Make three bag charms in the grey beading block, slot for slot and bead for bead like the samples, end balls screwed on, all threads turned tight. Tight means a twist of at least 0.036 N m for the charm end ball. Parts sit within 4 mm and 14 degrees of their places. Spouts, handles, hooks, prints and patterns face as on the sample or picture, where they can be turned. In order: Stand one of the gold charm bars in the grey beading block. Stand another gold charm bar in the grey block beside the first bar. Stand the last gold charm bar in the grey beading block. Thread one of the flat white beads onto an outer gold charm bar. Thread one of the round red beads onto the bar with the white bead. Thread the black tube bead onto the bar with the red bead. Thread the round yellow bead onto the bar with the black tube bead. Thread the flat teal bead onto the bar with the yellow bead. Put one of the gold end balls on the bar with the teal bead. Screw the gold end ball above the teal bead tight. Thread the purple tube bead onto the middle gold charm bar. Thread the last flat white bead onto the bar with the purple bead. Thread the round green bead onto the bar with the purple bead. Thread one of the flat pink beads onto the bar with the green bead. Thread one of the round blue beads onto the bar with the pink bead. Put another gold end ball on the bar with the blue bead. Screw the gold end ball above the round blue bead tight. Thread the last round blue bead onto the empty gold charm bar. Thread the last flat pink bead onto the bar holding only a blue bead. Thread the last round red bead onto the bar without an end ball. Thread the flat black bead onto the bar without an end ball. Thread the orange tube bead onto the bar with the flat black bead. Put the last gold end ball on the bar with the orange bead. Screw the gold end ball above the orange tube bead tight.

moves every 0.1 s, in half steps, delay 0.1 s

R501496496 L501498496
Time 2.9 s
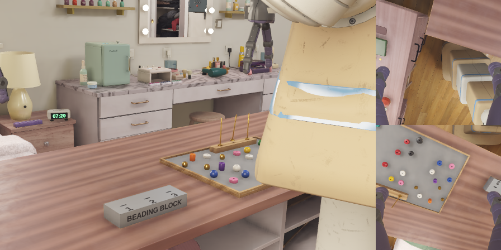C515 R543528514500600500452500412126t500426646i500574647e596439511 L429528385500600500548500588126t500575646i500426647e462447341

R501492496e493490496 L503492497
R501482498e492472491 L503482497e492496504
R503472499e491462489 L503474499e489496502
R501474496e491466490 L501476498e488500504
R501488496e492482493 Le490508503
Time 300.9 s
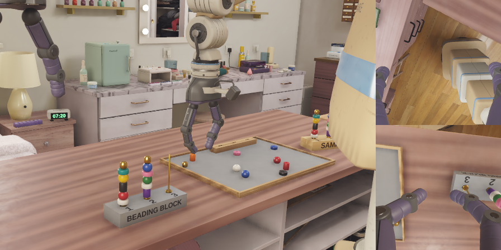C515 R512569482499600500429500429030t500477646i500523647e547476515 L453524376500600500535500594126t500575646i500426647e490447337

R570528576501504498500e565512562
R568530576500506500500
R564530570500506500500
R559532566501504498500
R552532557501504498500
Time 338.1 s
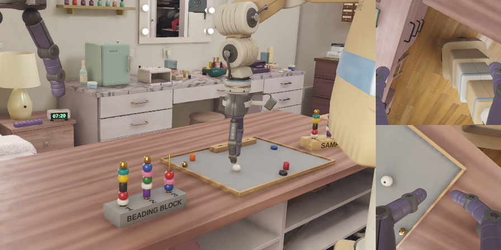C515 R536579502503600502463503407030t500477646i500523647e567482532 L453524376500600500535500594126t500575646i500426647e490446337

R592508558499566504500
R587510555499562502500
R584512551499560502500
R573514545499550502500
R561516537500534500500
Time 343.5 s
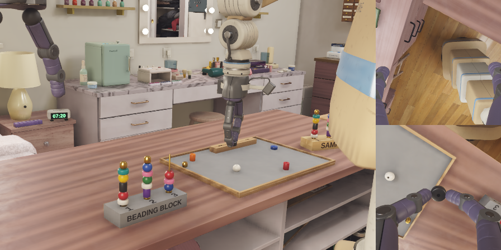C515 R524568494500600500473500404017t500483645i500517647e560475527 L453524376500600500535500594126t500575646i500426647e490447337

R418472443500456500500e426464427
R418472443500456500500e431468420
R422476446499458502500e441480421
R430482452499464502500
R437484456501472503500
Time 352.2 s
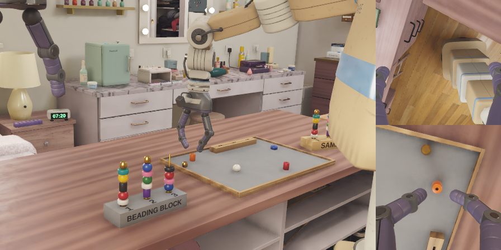C515 R507588543494600493422500562029t500477646i500523647e554496521 L453524376500600500535500594126t500575646i500426647e490447337

hold
hold
hold
R506500496t500502500i500497499
R506506496i500495499
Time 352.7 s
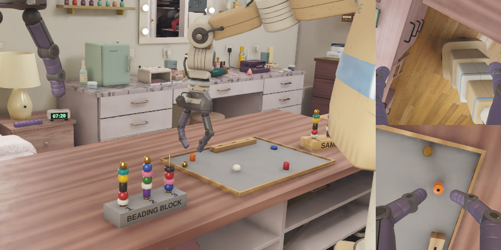C515 R507588543494600493422500562029t500477646i500523647e555496521 L453524376500600500535500594126t500575646i500426647e490447337

R506516494t500501500i500497500
R504520495t500502499i500496499
R504520495t500501500i500501500
R504516495
R506510496i500502501
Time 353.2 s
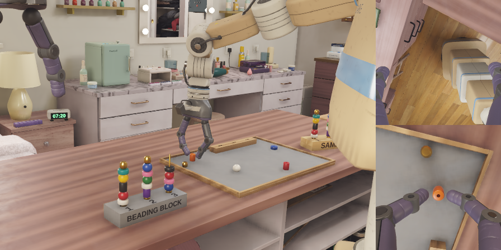C515 R507593543494600493422500562023t500479646i500519646e552500517 L453524376500600500535500594126t500575646i500426647e490447337

R506504496
hold
R506496496
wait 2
Rt500504500i500495500
hold
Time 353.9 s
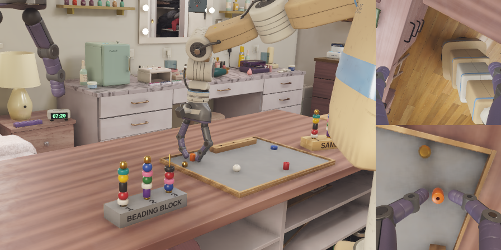C515 R507595543494600493422500562023t500480646i500520647e551501516 L453524376500600500535500594126t500575646i500426647e490447337

Rt500504500i500495500
Rt500504500i500495500
Rt500502500i500496499
Rt500505498i500492497
Rt500505498i500492497
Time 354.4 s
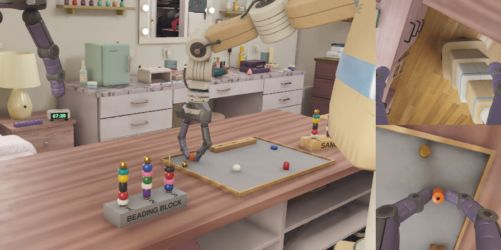C515 R507595543494600493422500562012t500485646i500514646e551501516 L453524376500600500535500594126t500575646i500426647e490447337

R508488495t500506498i500492497
R506478494
R505460491
R505444485498498499500
R502426471500488500500
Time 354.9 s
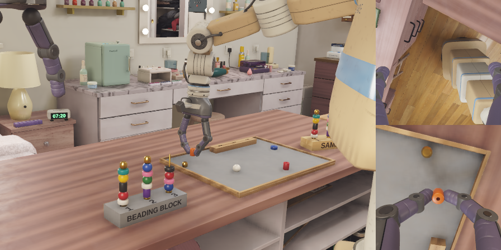C515 R507587542494600493422500562011t500486645i500513646e555496522 L453524376500600500535500594126t500575646i500426647e490447337

R499418455501480498500
R493418438501474498500e504442508
R490430422500470500500e494440500
R488442411498470499500e484448490
R484450403498470499500e475454480
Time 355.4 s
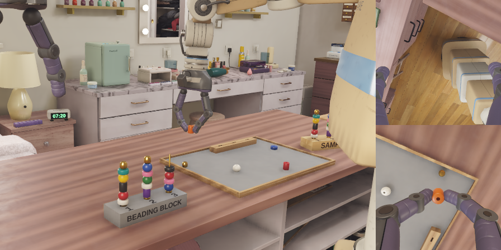C515 R504568525495600493409499542011t500486645i500513646e558481526 L453524376500600500535500594126t500575646i500426647e490446337

R485466401499470497500e466472471
R483468400498470499500e464474464
R482476396498470499500e459474455
R484478397500470500500e455478448
R483480400500472500500e457486448
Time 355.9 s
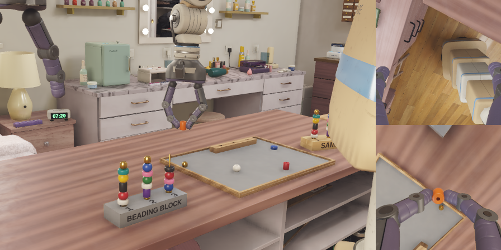C515 R499562502498600492402500518011t500486645i500513646e552474519 L453524376500600500535500594126t500575646i500426647e490447337

R484486403498474499500e459492447
R487492417498478499500
R489498430498484499500
R492504446498492499500
R495508460
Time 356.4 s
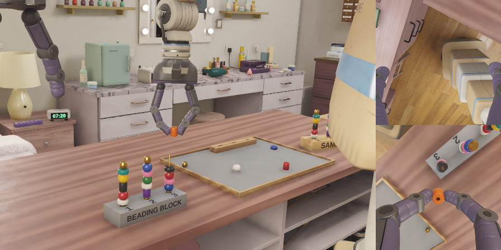C515 R495560478501600491400501498011t500486645i500513646e541472505 L453524376500600500535500594126t500575646i500426647e490447337

R498510476499500502500
R502510490
hold
hold
hold
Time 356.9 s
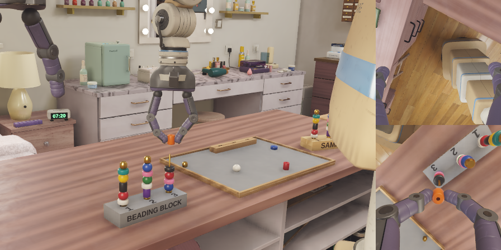C515 R494563475500600491400500498011t500486645i500513646e540474503 L453524376500600500535500594126t500575646i500426647e490447337

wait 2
R501498503
R501498504
R503498503
R504498501
hold
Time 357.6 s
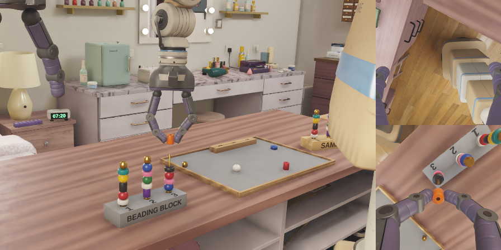C515 R494563475500600491400500498011t500486645i500513646e540474503 L453524376500600500535500594126t500575646i500426647e490447337

hold
R503502497
R504506495
R505510493
R503514492
R504514495
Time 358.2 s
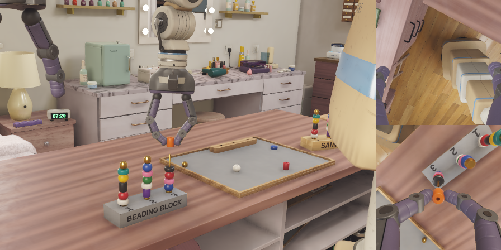C515 R494565474500600491400500498011t500486645i500513646e539476502 L453524376500600500535500594126t500575646i500426647e490447337

R505512498
R504508499
R502508501
R502506501
R504508499
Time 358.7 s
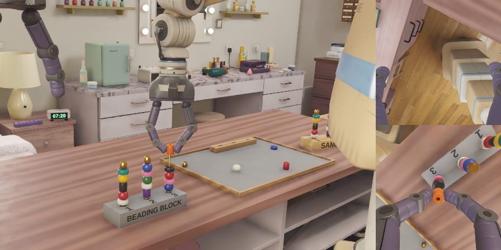C515 R494568474500600491400500498011t500486645i500513646e539478502 L453524376500600500535500594126t500575646i500426647e490447337

R504512499
R504516501
R504518501
R504518499
R503514499
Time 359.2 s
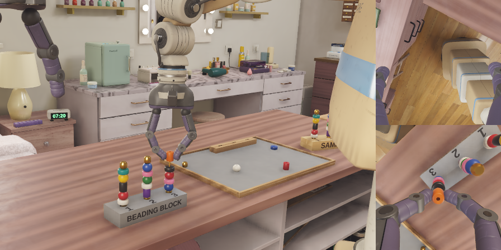C515 R494573474500600491400500498011t500486645i500513646e538481502 L453524376500600500535500594126t500575646i500426647e490447337

R502508501
hold
R504498499
hold
hold
Rt500504499i500495499
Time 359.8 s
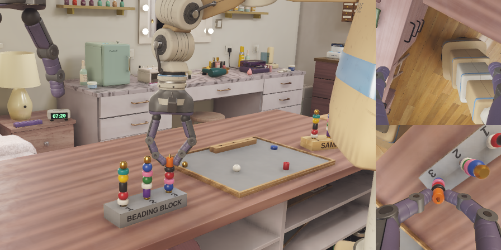C515 R494575474500600491400500498011t500486645i500513646e538482501 L453524376500600500535500594126t500575646i500426647e490447337

Rt500501500i500498500
Rt500499500i500501500
Rt500497500i500503500
Rt500495499i500504499
Rt500496500
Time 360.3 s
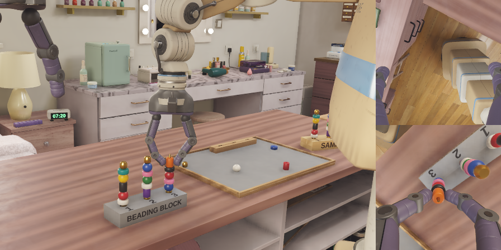C515 R494575474500600491400500498016t500483646i500516647e538482501 L453524376500600500535500594126t500575646i500426647e490447337

Ri500503500
hold
R504496501t500499500
R505492504i500501500
R505486510i500501500
R507484528500502500500
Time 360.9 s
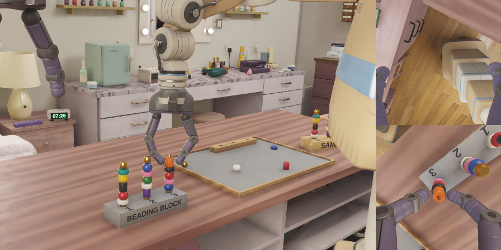C515 R494574474500600491400500498022t500480646i500519646e539482502 L453524376500600500535500594126t500575646i500426647e490447337

R510488548500508500500
R514496569503524499500
R517504583505538498500e518498532
R519510594506548496500
R519512596505552498500
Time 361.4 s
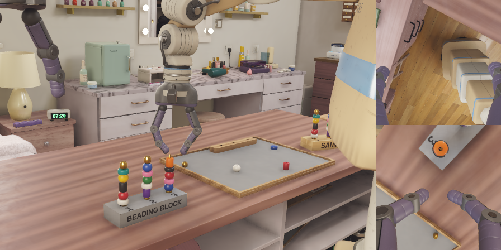C515 R497574494500600494403502524023t500480646i500520646e544480511 L453524376500600500535500594126t500575646i500426647e490447337

R519514596505552498500
R519518596505552498500
R518520592507550498500
R516524585507548498500
R513524571504538499500
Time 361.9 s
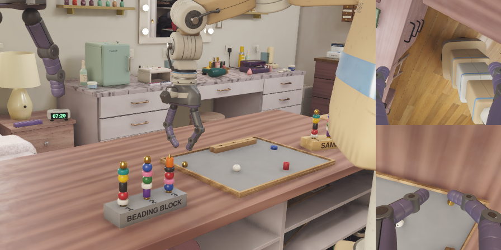C515 R501580519500600498424502565023t500480646i500520646e550486518 L453524376500600500535500594126t500575646i500426647e490447337

R511526557504530501500
R509526539504516501500
R508524526
R506520513
R505512504
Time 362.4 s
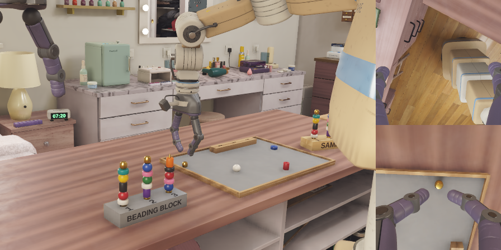C515 R502587529500600500434500575023t500480646i500520646e550491517 L453524376500600500535500594126t500575646i500426647e490447337

R503504497
hold
hold
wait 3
R506496496
hold
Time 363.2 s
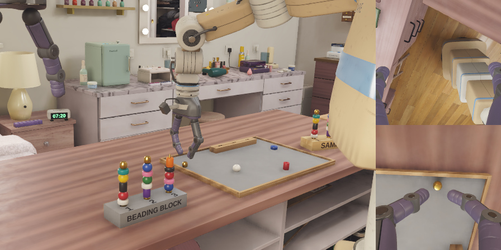C515 R502588530500600500434500575023t500480646i500520646e549493516 L453524376500600500535500594126t500575646i500426647e490447337

R504496495
hold
hold
R505496498
R505498498
R505502498
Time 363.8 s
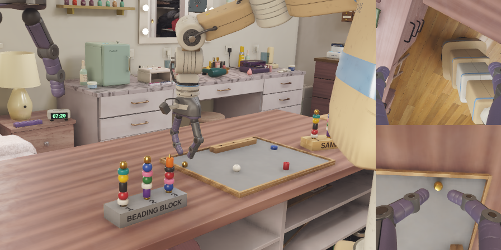C515 R502588529500600500434500575023t500480646i500520646e549493517 L453524376500600500535500594126t500575646i500426647e490447337

R505510498
R505520498
R505522498
R503520497
R503512497
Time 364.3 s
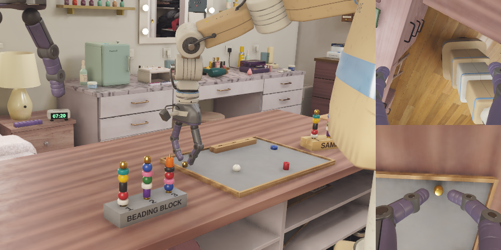C515 R502593529500600500434500575023t500480646i500520646e548497514 L453524376500600500535500594126t500575646i500426647e490447337

R506508496
R505502498
hold
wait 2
Rt500504500i500495500
hold
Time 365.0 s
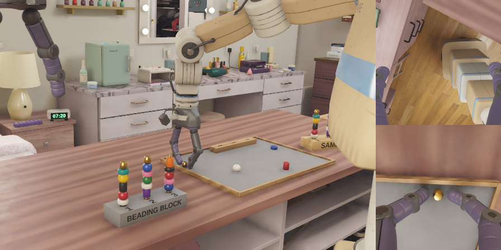C515 R502595529500600500434500575023t500480646i500520646e548498513 L453524376500600500535500594126t500575646i500426647e490447337

Rt500504500
Rt500504500i500496500
Rt500501500i500498500
Rt500504499i500493498
Rt500504498i500492497
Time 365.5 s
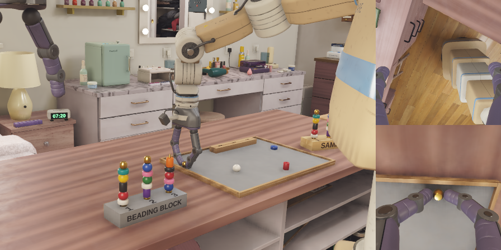C515 R502595529500600500434500575013t500485646i500514647e548498513 L453524376500600500535500594126t500575646i500426647e490447337

Rt500505498i500492497
R505492498t500505498
R506484496
R505470491500498500500
R504456484500494500500
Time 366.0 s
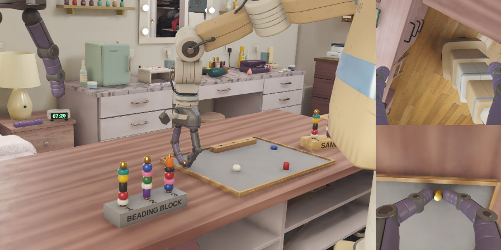C515 R502593529500600500434500575011t500485645i500513646e549496515 L453524376500600500535500594126t500575646i500426647e490447337

R501452479500484500500e499462508
R502458475500468500500
R501462468500452500500
R498462463500442500500
R496462458500434500500
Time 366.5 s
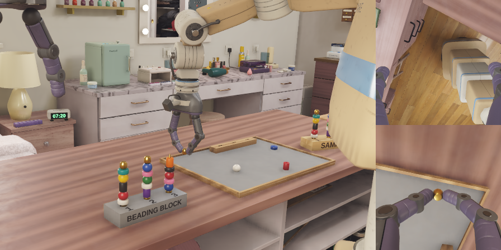C515 R501583523499600500416499554011t500486645i500513646e550486518 L453524376500600500535500594126t500575646i500426647e490447337

R495464454501428498500
R496466452501428498500
R495468449498428499500e482464479
R496470447498428499500e482468474
R495472449500430500500
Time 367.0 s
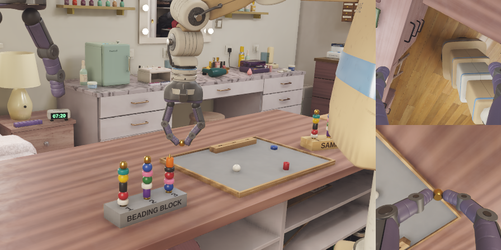C515 R499575512500600500400500497011t500486645i500513646e548478516 L453524376500600500535500594126t500575646i500426647e490447337

R496472447500428500500
R496474447500428500500
R496474447498428499500
R494476447498428499500
R494476447500428500500
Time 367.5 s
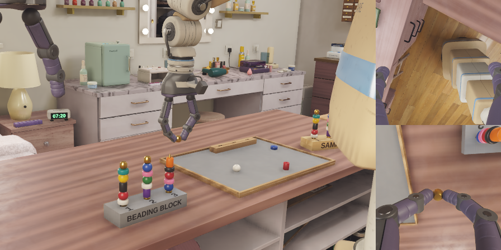C515 R497568497500600500428500431011t500486645i500513646e544470509 L453524376500600500535500594126t500575646i500426647e490447337

R496478447500430500500
R495478449500432500500
R495482454500438500500
R494486457500446500500
R496488458500454500500
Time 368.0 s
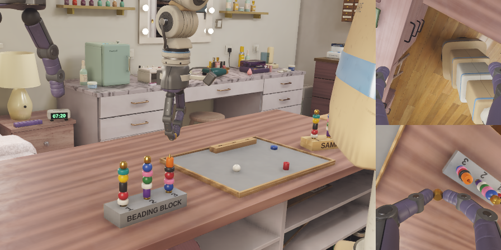C515 R495563484500600500481500402011t500486645i500513646e540465500 L453524376500600500535500594126t500575646i500426647e490447337

R497492461500468500500
R498498459500482500500
R497504467
R499508480499498502500
R503508492
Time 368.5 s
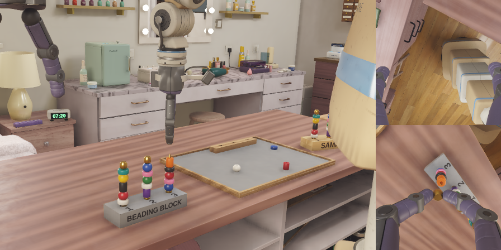C515 R493563475500600501502501400011t500486645i500513646e538465494 L453524376500600500535500594126t500575646i500426647e490447337

R504502499
hold
hold
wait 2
R504498501
R503500503
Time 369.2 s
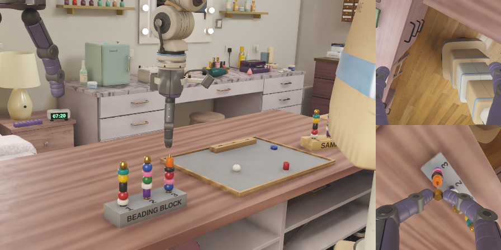C515 R493564473499600500502500400011t500486645i500513646e537466494 L453524376500600500535500594126t500575646i500426647e490447337

hold
R503498503
hold
hold
R506502500
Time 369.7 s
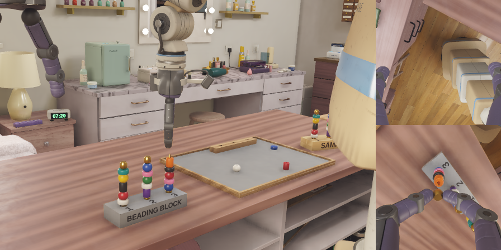C515 R493564474500600500502500400011t500486645i500513646e537466494 L453524376500600500535500594126t500575646i500426647e490447337

R509506499
R509510499
R506510500
R506510500
R504506499
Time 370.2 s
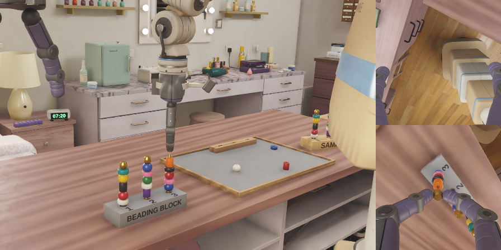C515 R494567474500600500502500400011t500486645i500513646e537468495 L453524376500600500535500594126t500575646i500426647e490447337

R504504499
R502504501
R502504501
R504502499
R504502499
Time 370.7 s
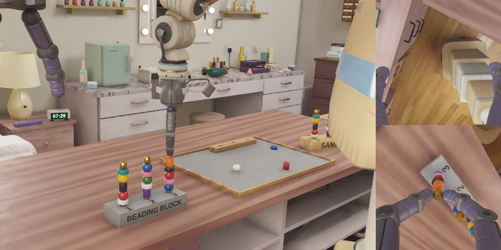C515 R494569474500600500502500400011t500486645i500513646e537469495 L453524376500600500535500594126t500575646i500426647e490447337

hold
R502500501
hold
hold
hold
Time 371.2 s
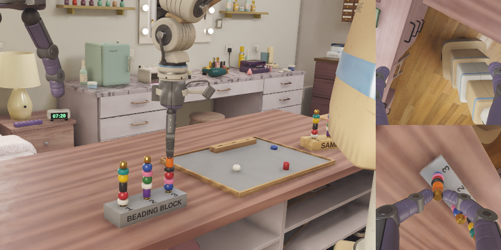C515 R494569474500600500502500400010t500486645i500513646e537469495 L453524376500600500535500594126t500575646i500426647e490447337

R504498501500524500500
R504498501500550500500
R504500499500574500500
R504500499500592500500
R502498501500600500500
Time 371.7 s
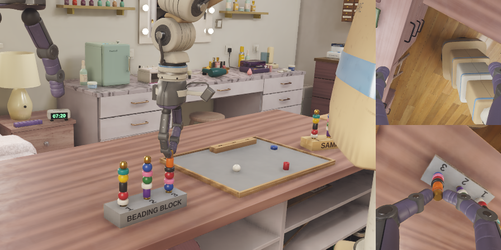C515 R494570474500600500462500408010t500486645i500513646e537472496 L453524376500600500535500594126t500575646i500426647e490447337

R504498501500604500500
R504500499500604500500
R503500499500604500500e496518499
R502498501500604500500e497508497
R502498501500600500500
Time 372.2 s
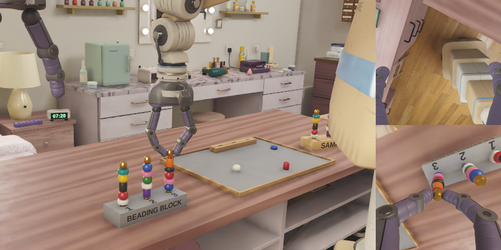C515 R494570474500600500401500486010t500486645i500513646e537478498 L453524376500600500535500594126t500575646i500426647e490447337

R504498501500584500500
R504498501499564502500
R504498501499534502500
R504498499500512500500
hold
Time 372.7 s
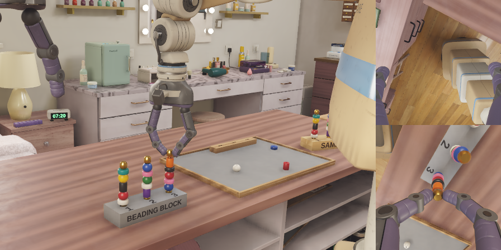C515 R494570474500600500406500533010t500486645i500513646e537481499 L453524376500600500535500594126t500575646i500426647e490447337

hold
Rt500504499i500495498
Rt500501500i500498500
Rt500499500i500501500
Rt500497500i500503500
Rt500496500i500504500
hold
Ri500503500
